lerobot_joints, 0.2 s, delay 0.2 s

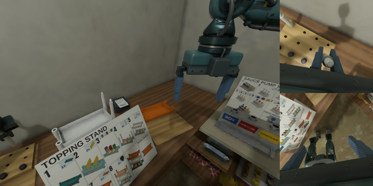R joints 132 41 -102 105 -55 98 -117, 383 -163 1264, 0 0 -100, 0 -100 0, 110. L joints 95 86 -109 91 62 -63 67, 446 611 1002, 30 39 -87, 78 -62 -1, 18. Torso joints 480. Base. Camera 119 1 1432, 86 1 -51, 1 -100 0
{"right_j1.pos": 132.3, "right_j2.pos": 41.2, "right_j3.pos": -101.8, "right_j4.pos": 105.0, "right_j5.pos": -55.3, "right_j6.pos": 98.2, "right_j7.pos": -117.0, "right_grip.pos": 100, "left_j1.pos": 95.2, "left_j2.pos": 85.8, "left_j3.pos": -108.6, "left_j4.pos": 91.0, "left_j5.pos": 62.4, "left_j6.pos": -63.0, "left_j7.pos": 66.5, "left_grip.pos": 17, "t1.pos": 480.2, "forward.pos": 0.0, "left.pos": 0.0, "turn_left.pos": 0.0}

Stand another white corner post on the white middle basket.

{"right_j1.pos": 132.4, "right_j2.pos": 41.2, "right_j3.pos": -101.7, "right_j4.pos": 105.0, "right_j5.pos": -55.2, "right_j6.pos": 98.3, "right_j7.pos": -116.9, "right_grip.pos": 100, "left_j1.pos": 100.3, "left_j2.pos": 81.9, "left_j3.pos": -106.2, "left_j4.pos": 102.6, "left_j5.pos": 62.1, "left_j6.pos": -73.8, "left_j7.pos": 72.1, "left_grip.pos": 0, "t1.pos": 479.5, "forward.pos": 0.2, "left.pos": -0.2, "turn_left.pos": 0.0}
